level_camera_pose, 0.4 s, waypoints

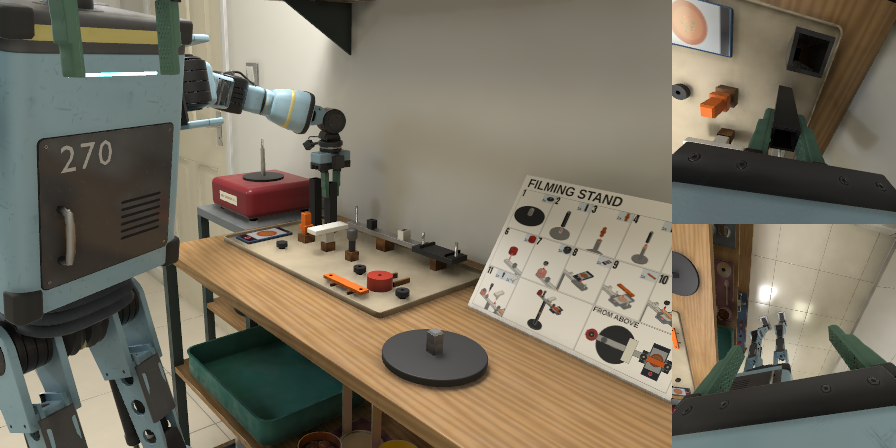R -208 4 592, 0 100 0, -48 0 -88, 110. L -15 373 1646, 0 100 0, 78 0 62, 26. Base. Camera 498, 0 27 96, 100 0 0
R448501398500600500452500412110 L496593661500600500578500562026 B500500500

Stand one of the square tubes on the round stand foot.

L496588662500600500579500561000
